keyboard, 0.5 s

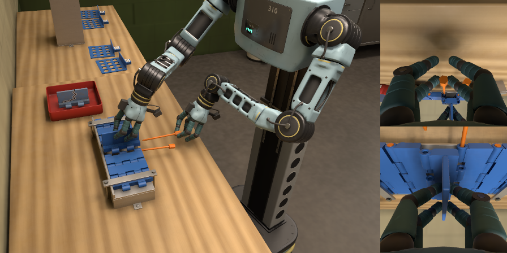R -187 726 915, -44 88 -18, 37 0 -93, 0, tips 19 -7 130, 19 10 131, -19 9 130, -19 -8 130. L 11 792 1015, -49 85 -17, 34 1 -94, 14, tips 19 15 131, 19 -15 131, -19 -13 129, -19 13 129. Base. Camera 836, 3 60 80, 100 -5 0

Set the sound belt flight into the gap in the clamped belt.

R> f12 x1
